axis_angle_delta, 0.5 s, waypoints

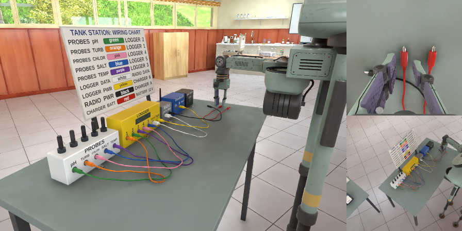R 580 -488 31, 0 0 -100, -99 13 0, 30. Base. Camera 199 833 436, 44 -83 -34, -88 -47 0

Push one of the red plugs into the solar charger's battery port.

position: 0.0 0.0 -1.3
base: 0.0 0.0 0.0
